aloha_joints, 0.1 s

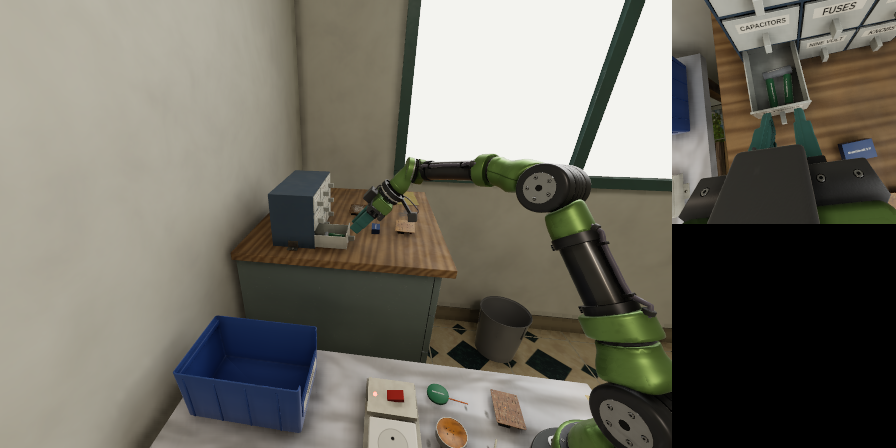R joints 22 37 14 67 10 61 -84, 612 -41 64, 52 38 -77, 66 -74 8, 26. Camera 54 445 405, 73 -54 -42, -59 -81 0
[0.388, 0.645, 0.247, 1.165, 0.177, 1.070, -1.474, 0.28]

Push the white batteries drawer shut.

[0.445, 0.703, 0.294, 1.169, 0.218, 1.100, -1.571, 0.28]
